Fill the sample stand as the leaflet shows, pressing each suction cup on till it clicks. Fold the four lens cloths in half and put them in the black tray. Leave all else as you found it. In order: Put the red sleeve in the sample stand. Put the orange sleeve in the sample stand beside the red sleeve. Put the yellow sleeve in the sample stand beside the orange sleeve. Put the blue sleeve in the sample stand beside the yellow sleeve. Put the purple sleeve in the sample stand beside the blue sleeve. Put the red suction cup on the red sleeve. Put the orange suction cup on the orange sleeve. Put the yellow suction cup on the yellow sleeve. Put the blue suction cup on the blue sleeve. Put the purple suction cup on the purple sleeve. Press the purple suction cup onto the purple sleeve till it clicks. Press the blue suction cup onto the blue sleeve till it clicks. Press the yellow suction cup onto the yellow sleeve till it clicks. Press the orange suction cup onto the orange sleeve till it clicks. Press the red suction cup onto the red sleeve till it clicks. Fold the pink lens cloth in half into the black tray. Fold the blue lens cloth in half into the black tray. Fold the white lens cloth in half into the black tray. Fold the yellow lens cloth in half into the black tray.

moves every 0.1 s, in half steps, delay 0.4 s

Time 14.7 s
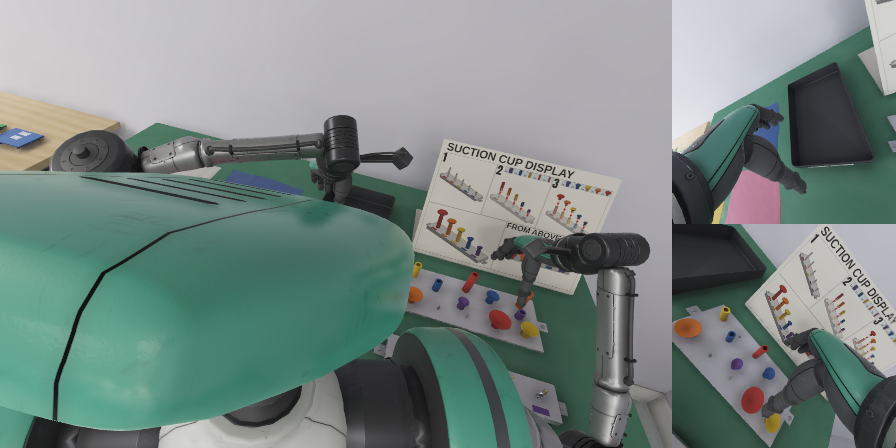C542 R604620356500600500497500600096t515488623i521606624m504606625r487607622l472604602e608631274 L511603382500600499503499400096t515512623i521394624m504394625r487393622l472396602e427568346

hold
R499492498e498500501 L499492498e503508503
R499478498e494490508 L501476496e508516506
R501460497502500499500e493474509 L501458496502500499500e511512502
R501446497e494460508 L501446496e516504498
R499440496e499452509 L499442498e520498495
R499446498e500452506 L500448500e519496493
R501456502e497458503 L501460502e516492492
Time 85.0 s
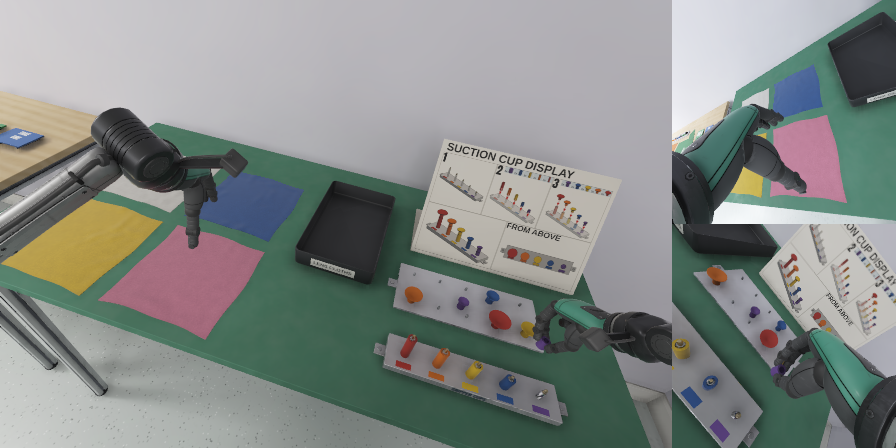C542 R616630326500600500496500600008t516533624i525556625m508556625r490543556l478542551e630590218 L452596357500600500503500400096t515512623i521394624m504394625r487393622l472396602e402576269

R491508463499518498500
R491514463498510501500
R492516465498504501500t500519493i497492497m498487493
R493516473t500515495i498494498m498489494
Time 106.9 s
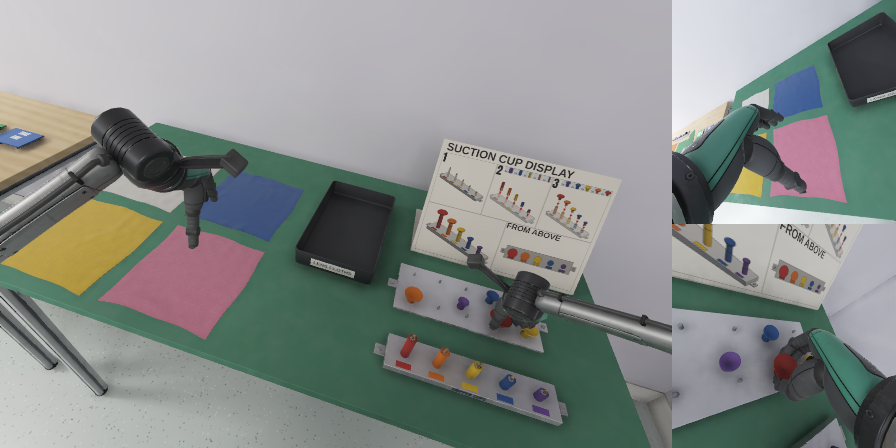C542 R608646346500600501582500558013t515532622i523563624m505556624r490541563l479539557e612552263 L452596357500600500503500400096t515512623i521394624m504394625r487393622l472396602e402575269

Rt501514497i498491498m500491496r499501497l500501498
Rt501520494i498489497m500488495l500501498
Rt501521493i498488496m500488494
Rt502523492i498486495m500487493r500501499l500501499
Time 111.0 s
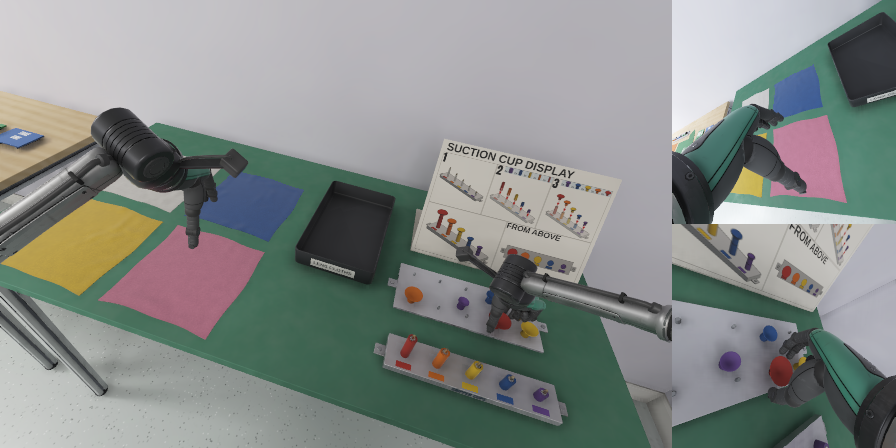C542 R607643346509599487582500558057t515511625i524583625m506583626r490540566l478539560e606551268 L452596357500600500503500400096t515512623i521394624m504394625r487393622l472396602e402575269

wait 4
R500498500
hold
hold
R499498498t500505500i500495501m500495500
hold
Ri500495500m500495500
Rt500499500i500499500m500499500
Rt500504499i499497499m500497499r500500499l500500499
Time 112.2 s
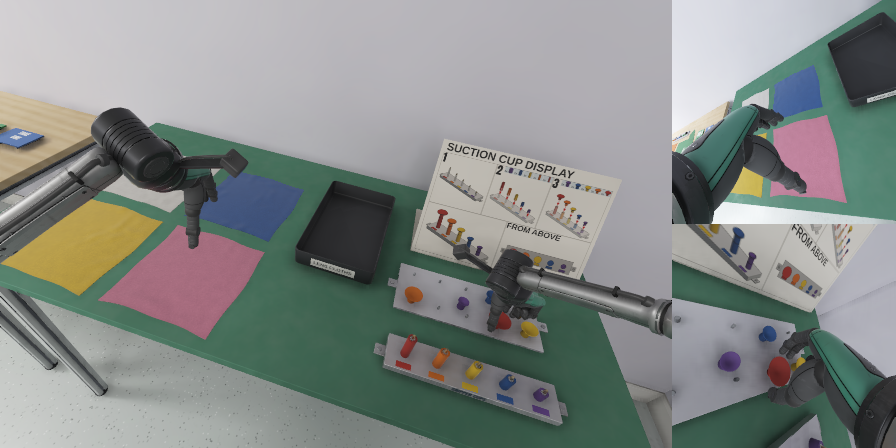C542 R607642346511598484582500558057t515511625i524583625m506583626r490540566l478539560e605550269 L452596357500600500503500400096t515512623i521394624m504394625r487393622l472396602e402575269

Rt500502500i500498500m500498500r500501500l501500500
Rt500502500m500498500r500501500
Rt501505500i500496500m500497500r500500498l500500499
Rt501507499m500497499r500500497l500500497
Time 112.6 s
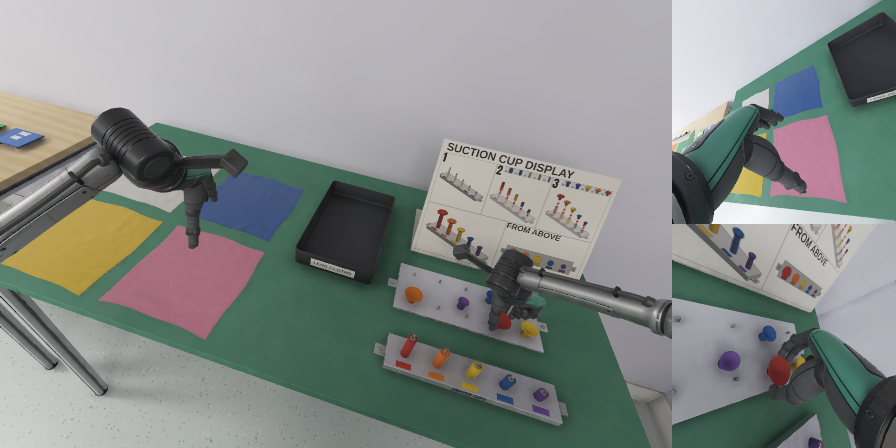C542 R607642346511598484582500558047t515515625i524577626m506578626r490540566l478539560e605550269 L452596357500600500503500400096t515512623i521394624m504394625r487393622l472396602e402575269

Ri499495499m500496499
Rt500505499i500496499r500500497l501501497
Rt500503500i500497500m500498500r500500497
Ri500499500m500499500r500501498l500501499
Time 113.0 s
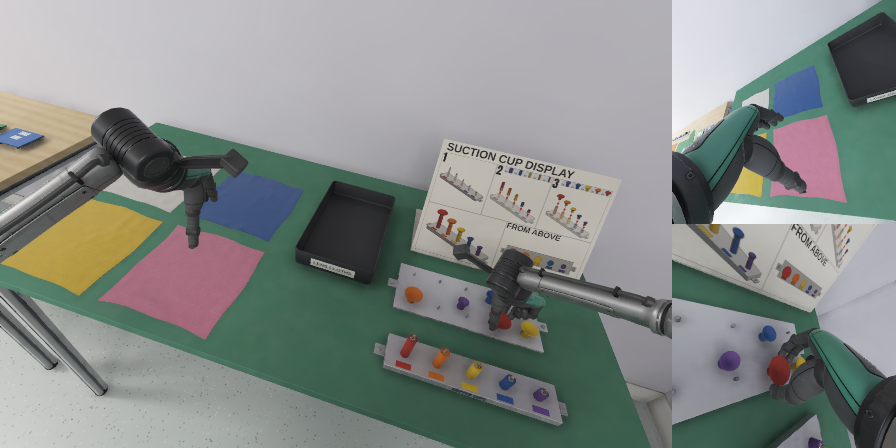C542 R607642346511598484582500558043t515517625i524575626m506575625r490541565l479539559e605550269 L452596357500600500503500400096t515512623i521394624m504394625r487393622l472396602e402575269

R500498500t500502500r500501500
R500494500r500500502l500500501
R500488500t500501500l500499502
R500484500
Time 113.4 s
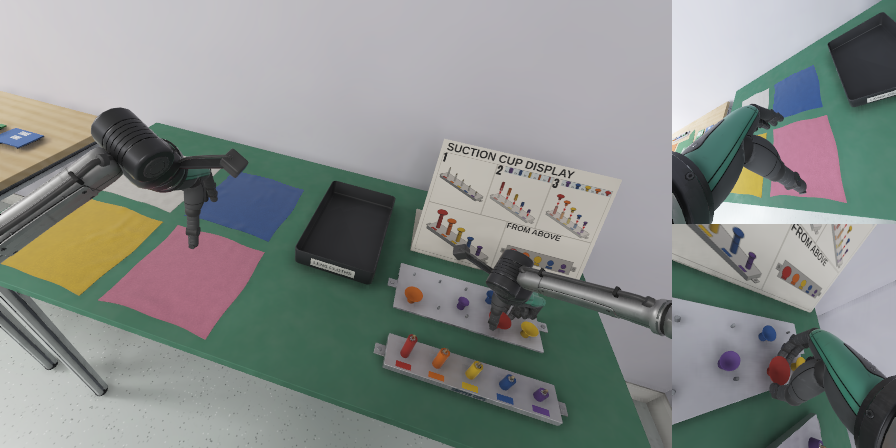C542 R607642346511598484582500558041t515517624i524574625m506574625r490541561l479540555e605550269 L452596357500600500503500400096t515512623i521394624m504394625r487393622l472396602e402575269

R500480500r500500501
R500480500m501500500r500500501l500500501
R500482500
R500488500r500500501
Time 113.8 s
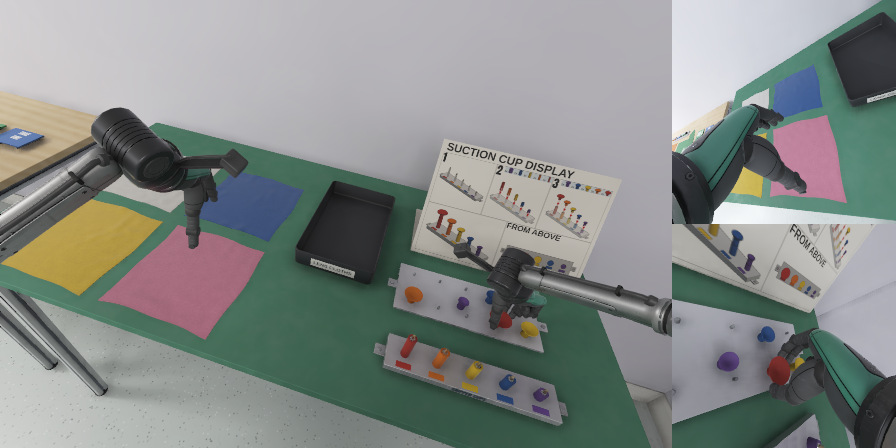C542 R607641346511598484582500558042t515517625i524574625m506574625r490541563l479540557e605550269 L452596357500600500503500400096t515512623i521394624m504394625r487393622l472396602e402575269

R500492500m499500500
Rl501500501
hold
hold
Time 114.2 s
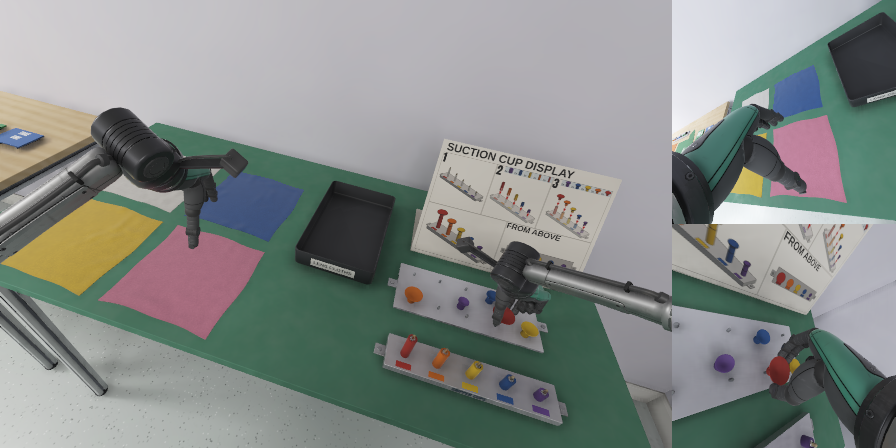C542 R607637346511598484582500557042t515517625i524574625m507574625r490541564l478539558e606548268 L452596357500600500503500400096t515512623i521394624m504394625r487393622l472396602e402575269

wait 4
Rt500506499i500498500m500498500l500500499
Rt500508499i500497500m500496499r499500497l500500498
Rt500508499i500496500l500500497
Rm500496499r500500497
Rt500506499r500500497l500501498
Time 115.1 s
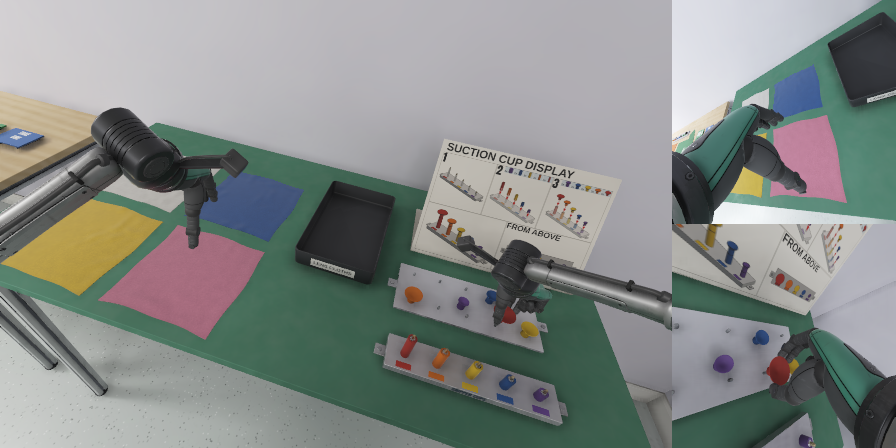C542 R608636346511598484582500557042t515517625i524574625m506574625r490541564l479539559e606548268 L452596357500600500503500400096t515512623i521394624m504394625r487393622l472396602e402575269

Rt500504500i499498500m500497500r500501498l500501498
Rt500503500i499499500m500498500l500501499
R499496498t500502500m500499500r500500501l501500501
R499490498r500500502l501499502
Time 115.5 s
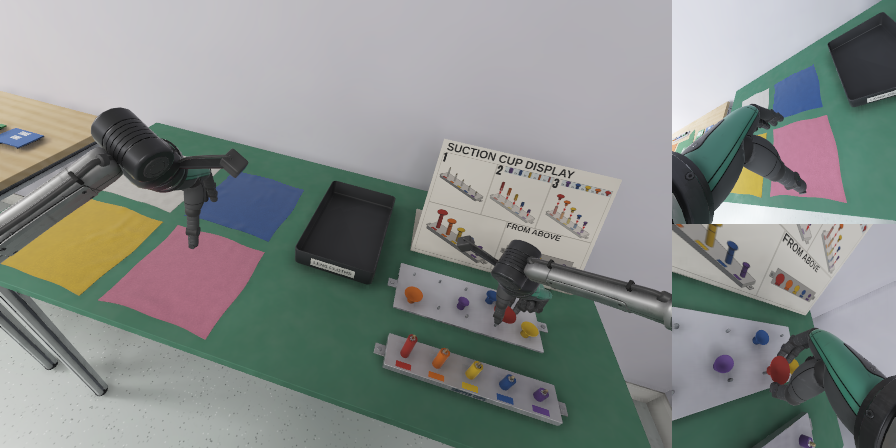C542 R608636346511598484582500557039t515519624i524573626m506574625r490541561l479539556e606548268 L452596357500600500503500400096t515512623i521394624m504394625r487393622l472396602e402575269

R499478498t500502500i500500499r500500503
R497466499t500501500l500499502
R488460496500496500500r500500502
R473460488500488500500
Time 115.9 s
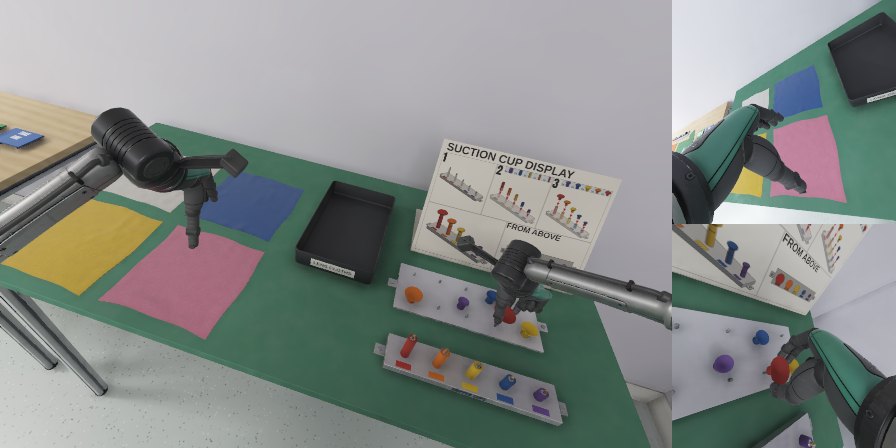C542 R607636346511598484582500558039t515518625i523573626m506573625r490541560l478541554e606548267 L452596357500600500503500400096t515512623i521394624m504394625r487393622l472396602e402575269

R455464482502482499500l500500501
R445468477502478499500r500500501
R438470475500476500500
R436472476500476500500
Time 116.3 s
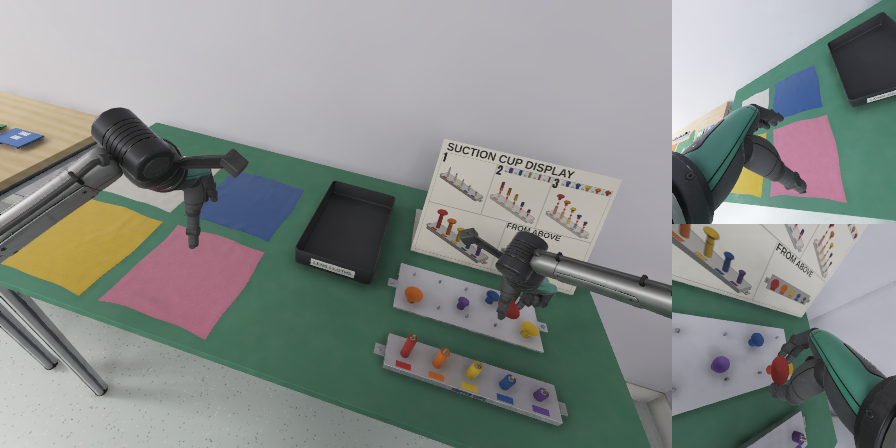C542 R606630346511598485581500558040t515518625i524573625m506573625r490541563l479539557e607545266 L452596357500600500503500400096t515512623i521394624m504394625r487393622l472396602e402575269

R436476476500476500500
R434482475501474502500
R431486473499472503500
R431492473499472503500
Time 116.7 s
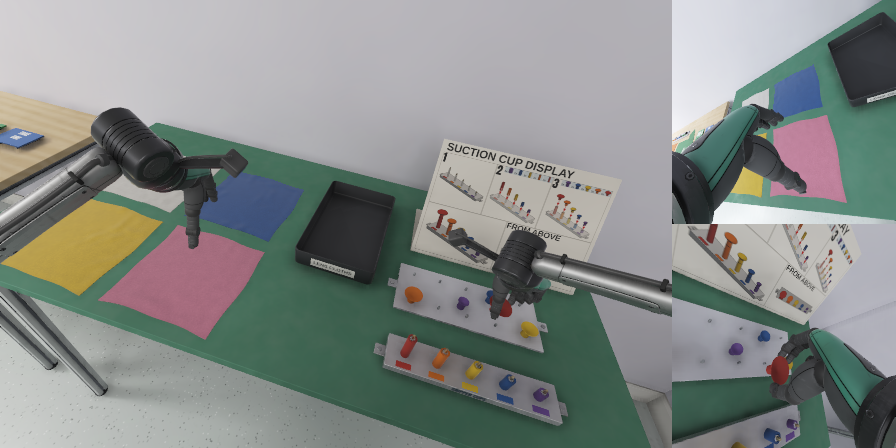C542 R596624342513598487572499570040t515518625i524573625m506573625r490541564l478539558e608541261 L452596357500600500503500400096t515512623i521394624m504394625r487393622l472396602e402575269

R433494473501472502500
R433496473501472502500
R432496475501472502500
R434496475499472503500
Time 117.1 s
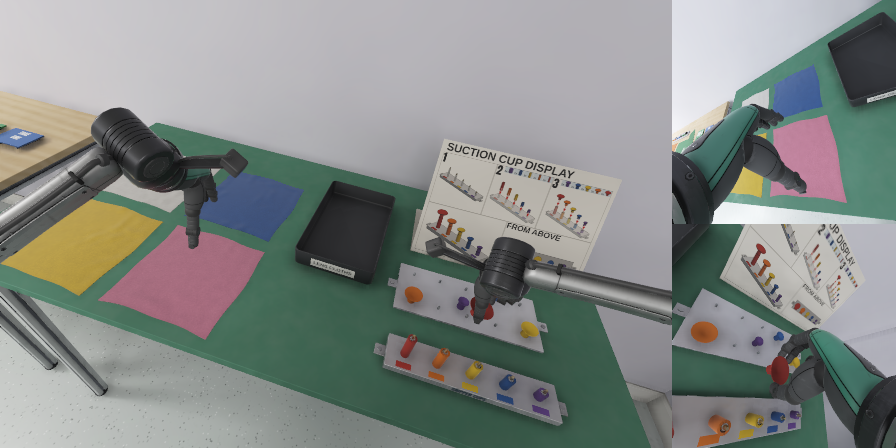C542 R582620337515598490558499582040t515518625i524573625m506573625r490541564l478539558e608537258 L452596357500600500503500400096t515512623i521394624m504394625r487393622l472396602e402575269

R440498474499476503500e495500504
R448500478501486502500e500512511
R457506481500494500500e495514517
R465506485e493512517
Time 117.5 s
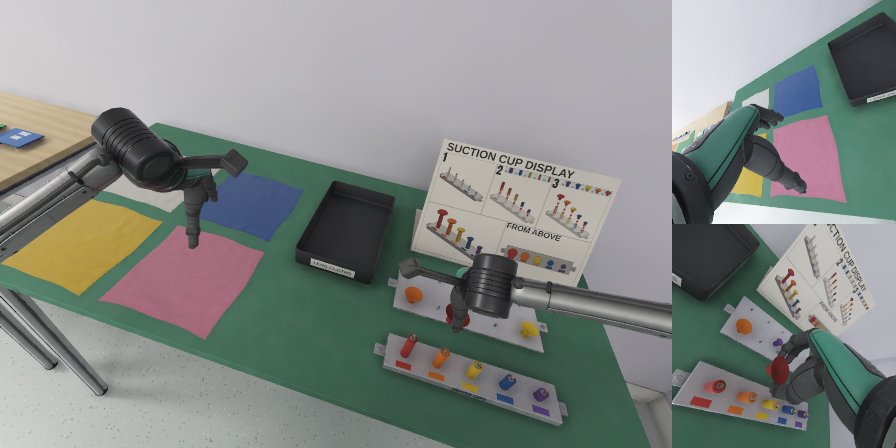C542 R568619332516599494540499592040t515518625i524573625m506573625r490541564l478539558e607535258 L452596357500600500503500400096t515512623i521394624m504394625r487393622l472396602e402575269

R473506488e495510515
R482504491e500512511
R489502493t500503499e503514508
Rt500505499i500499500m500498499e503508503
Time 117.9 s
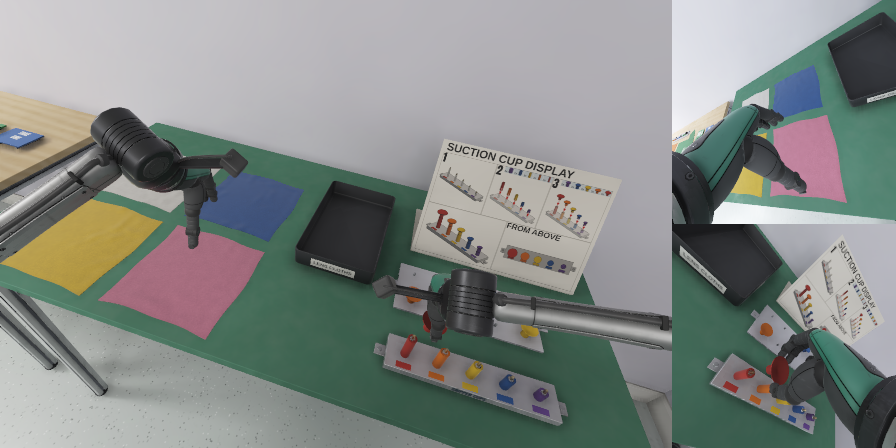C542 R557619328516599496529500596040t515518625i524573625m506573625r490541564l478539558e606536260 L452596357500600500503500400096t515512623i521394624m504394625r487393622l472396602e402575269

Rt500506499m500497499r500500498l501500499
Rt500508499i500497500m500496499r500500497l501501498
Rt500508499m500495499
Rr500500497l500500498
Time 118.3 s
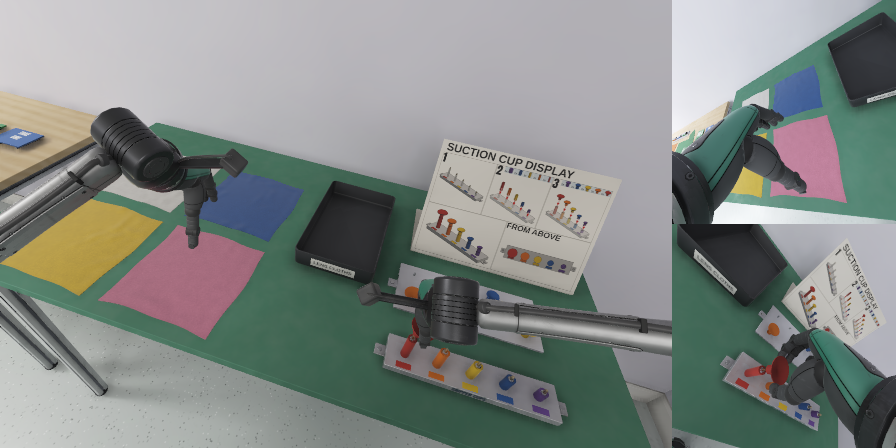C542 R552620326516599495529500596041t515517625i524573625m506574626r490541564l478539558e605539263 L452596357500600500503500400096t515512623i521394624m504394625r487393622l472396602e402575269

Rl500500498
Rt500507499m500496499r500501497l500500498
Rl500501498
Rt500506499i500498500
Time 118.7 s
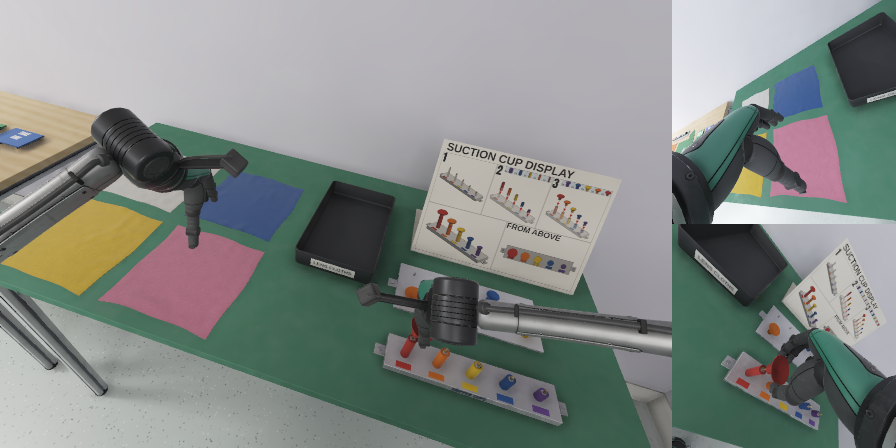C542 R552620326516599495529500596040t515518624i524573625m506574625r490541561l479540556e605539263 L452596357500600500503500400096t515512623i521394624m504394625r487393622l472396602e402575269

hold
Rr500500501l500500501
hold
R498500501499500498500i499499500
R497502503495500493500t500505500
R496506506490500484500
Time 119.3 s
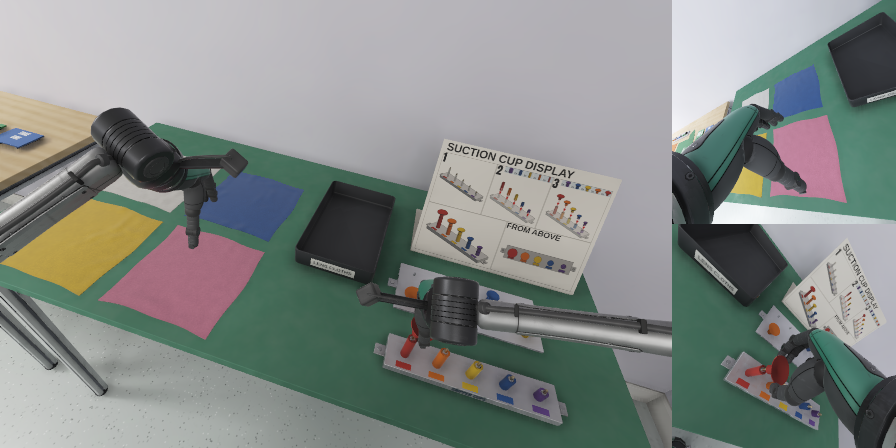C542 R552620326516599495529500596041t515518624i524573625m506574625r490542558l478541553e605539263 L452596357500600500503500400096t515512623i521394624m504394625r487393622l472396602e402575269

R493508509485500476500r500500501e458506538
R490508508483500476500e459514540
R491508505485500482500m500497499l501499501e469518532
R495504504492500488500t500504499r500500501e481510519
Ri500499500
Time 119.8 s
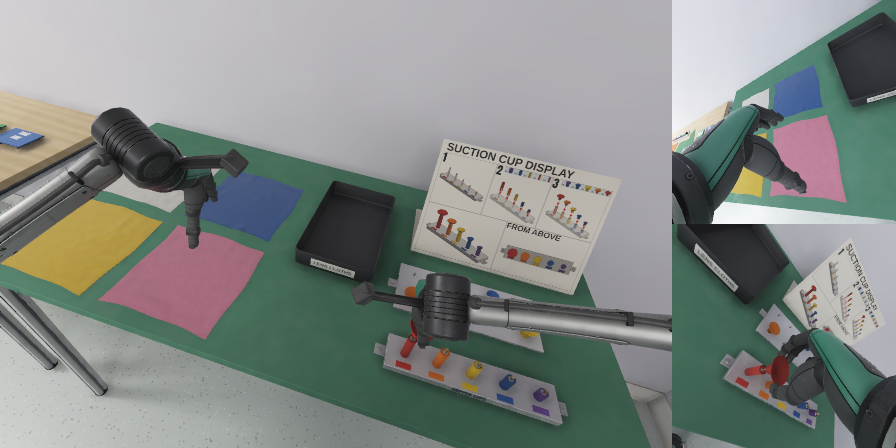C542 R552621326521597492529502596041t515517625i524573626m506574625r490542559l478541554e602538265 L452596356500600500503500400096t515512623i521394624m504394625r487393622l472396602e402575269

Rr500499501l500500501
Rt500506499
Rt500508499i500498499m500496499r499500499l500501500
Rt500509499i500497499l500501498
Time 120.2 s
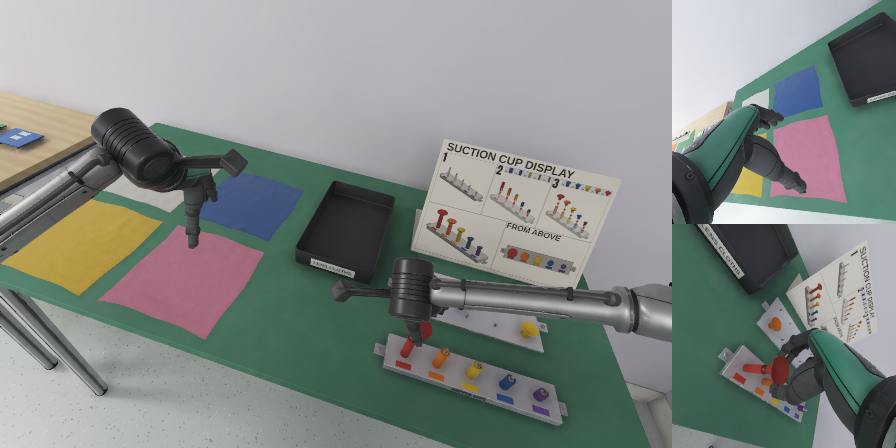C542 R551622327534592482530507595041t515517625i524573626m506574625r490542560l479540555e595541272 L452596357500600500503500400096t515512623i521394624m504394625r487393622l472396602e402576269

Rm500495499r500501498
Rr500501498l500500498
Rr500501498
hold
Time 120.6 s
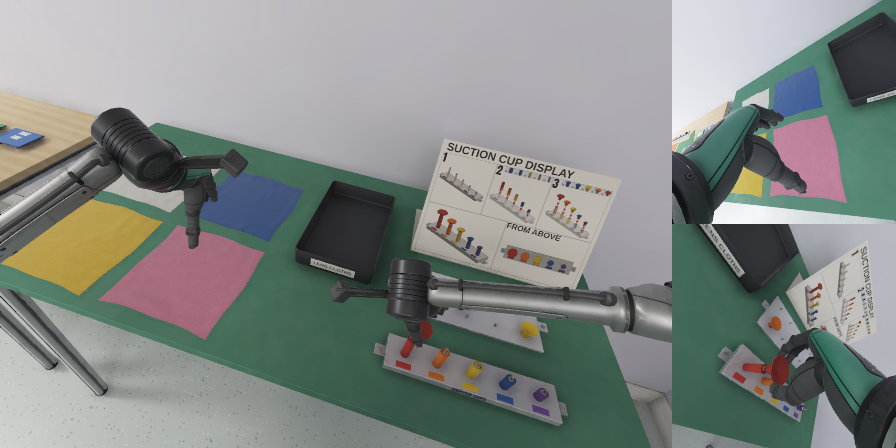C542 R551622327534592482530507595041t515518624i524573625m506574625r490541561l479540556e595541272 L452596357500600500503500400096t515512623i521394624m504394625r487393622l472396602e402575269

Rt499507499
hold
hold
hold
hold
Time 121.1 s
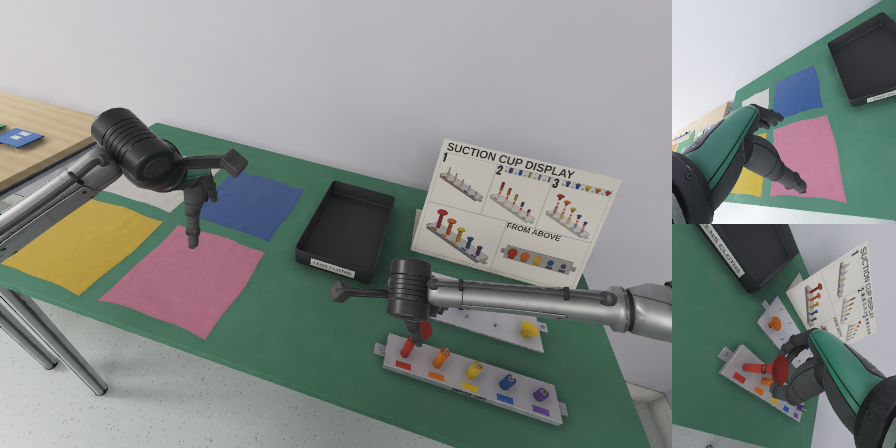C542 R551622327534592482530507595040t515518624i524572625m506574625r490542558l478541553e595541272 L452596357500600500503500400096t515512623i521394624m504394625r487393622l472396602e402575269

R502502499t500507499
R502504499i499498500
R501504497
R499504498
R500504500
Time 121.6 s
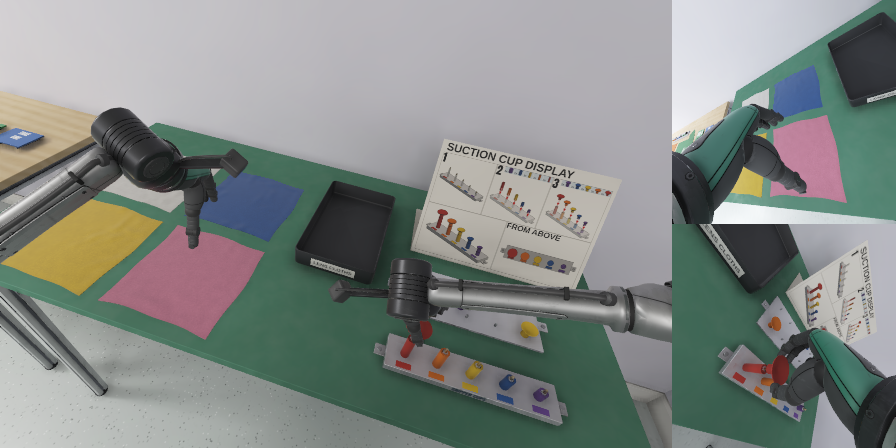C542 R551622327534592482530507595040t514518624i524572625m506574625r490542558l478541553e595541272 L452596357500600500503500400096t515512623i521394624m504394625r487393622l472396602e402575269

R500504500
hold
hold
hold
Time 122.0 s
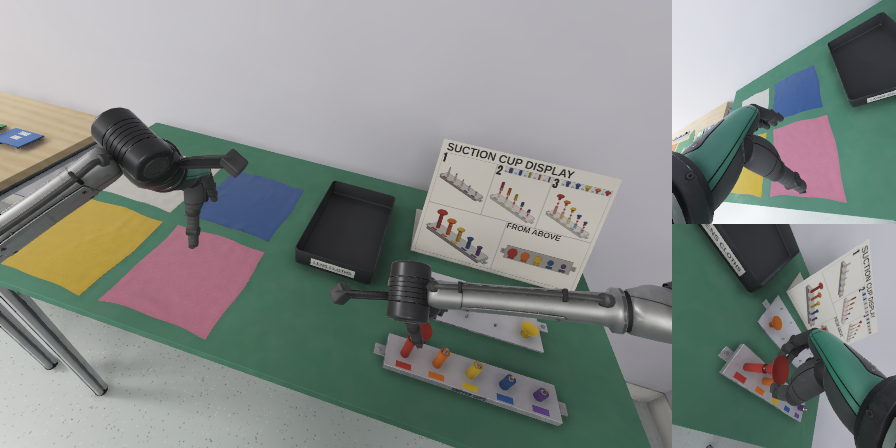C542 R551623327534592482530507595040t514518624i524573625m506574625r490542558l478541553e595541272 L452596357500600500503500400096t515512623i521394624m504394625r487393622l472396602e402575269

Rt501506500r500500501
R500500500i500499500
Rl501500501
Rt500506499m501496499
Rt499505499m501497499
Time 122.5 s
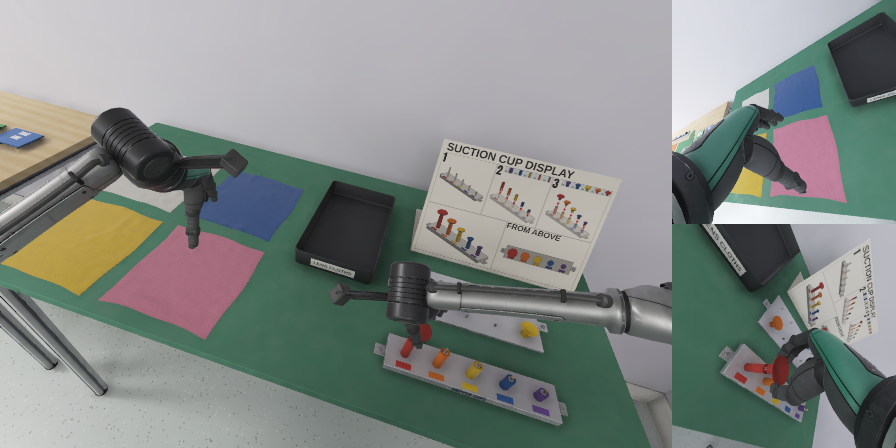C542 R551624327534592482530507595040t514518624i523573625m506574625r490542558l478541553e595541272 L452596357500600500503500400096t515512623i521394624m504394625r487393622l472396602e402575269

Rt499504499r500499501l500500501
Rr500499502l500499502
Rt500506499
Rt500508499i500498500m500496499r499500500l501500500
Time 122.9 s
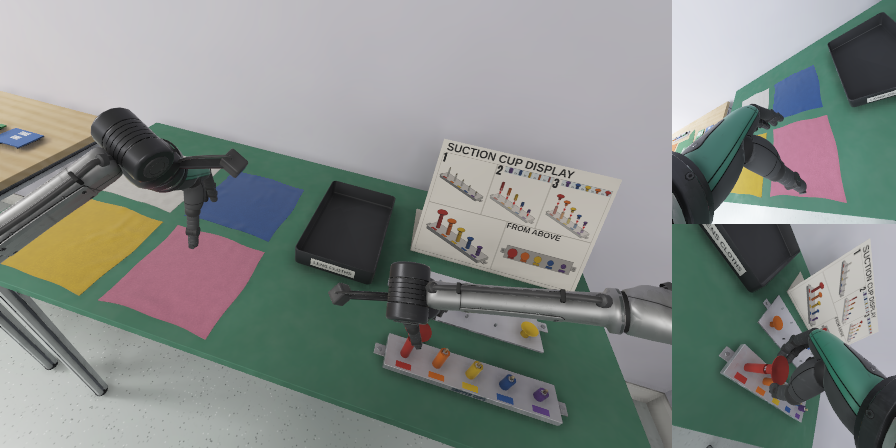C542 R551624327534592482530507595041t515518625i524573625m506574625r490542559l479541554e595541273 L452596357500600500503500400096t515512623i521394624m504394625r487393622l472396602e402575269

R500500500t501509499m500495499r500501498l500501498
R500502500
R499506498t500507499r500501498
R499506498t500506499m500496499r500500499
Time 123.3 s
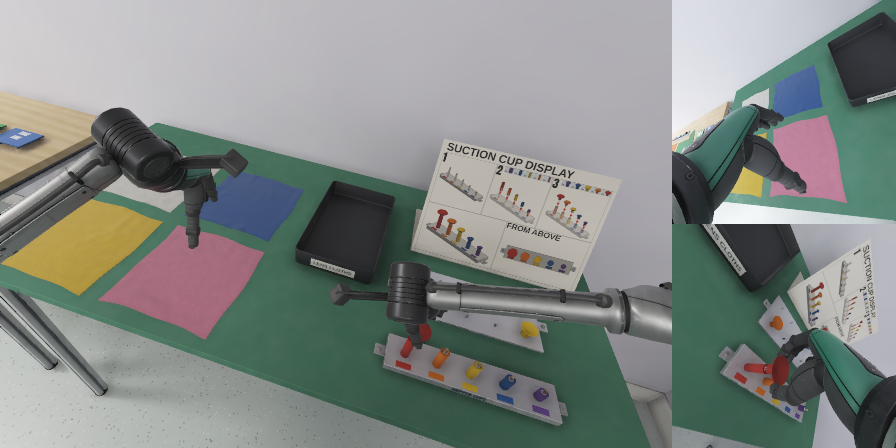C542 R551624327534592482530507595041t515518624i524573625m507574625r490541561l478540555e595541273 L452596357500600500503500400096t515512623i521394624m504394625r487393622l472396602e402575269

R500504500
R500504500t500505500i500499500r500499501l501500501
hold
R500498500
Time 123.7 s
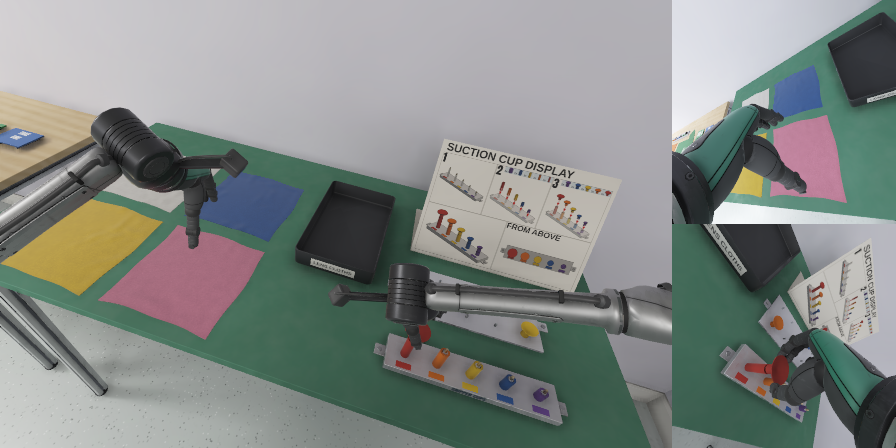C542 R551625327534592482530507595040t515518624i524573626m507574625r490542559l478541553e595542273 L452596357500600500503500400096t515512623i521394624m504394625r487393622l472396602e402575269

Ri499499500
hold
hold
hold
